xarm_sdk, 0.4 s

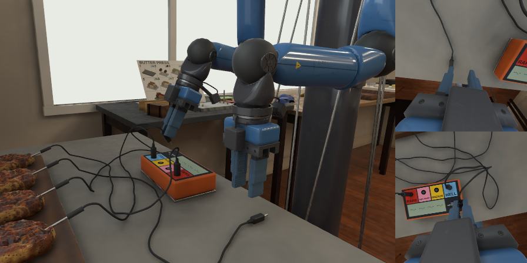R 411 -140 940, 42 -5 -90, -8 -100 2, 11. L 419 153 903, -2 -1 -100, -7 -100 1, 36. Base. Camera 797 497 1132, -58 -77 -25, -80 60 2
right.set_servo_cartesian([411.0, -140.0, 940.0, 178.6, -25.1, -4.1])
right.set_gripper_position(95)
left.set_servo_cartesian([419.3, 153.3, 903.1, 179.2, 1.1, -4.1])
left.set_gripper_position(322)
base.move(0.0, 0.0, 0.0)

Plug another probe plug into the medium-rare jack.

right.set_servo_cartesian([445.5, -45.9, 939.2, 179.6, -48.8, -5.0])
right.set_gripper_position(0)
left.set_servo_cartesian([421.9, 183.4, 888.2, 180.0, 20.2, -3.5])
base.move(0.2, -0.2, 0.0)
